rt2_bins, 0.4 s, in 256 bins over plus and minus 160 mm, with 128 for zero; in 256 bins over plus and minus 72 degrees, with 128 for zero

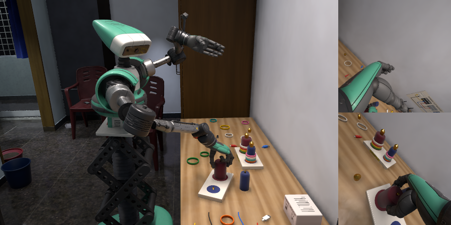R 480 -234 88, 0 0 -100, 96 28 0, 52, tips 15 14 124, 24 81 126, 7 81 126, -10 40 66, -22 39 59. L 459 -63 611, 50 -84 -20, -80 -54 26, 96, tips 15 12 123, 21 -106 124, 4 -106 125, -13 -107 122, -28 -104 102. Base. Camera 309 -1353 742, -5 94 -33, 100 4 -4

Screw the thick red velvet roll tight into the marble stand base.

0 128 128 125 128 128 128 167 131 160 118 126 108 126 127 110 123 128 128 126 129 128 125 128 128 128 128 128 128 0 128 128 128 128 128 128 128 128 128 128 128 128 128 128 128 128 128 128
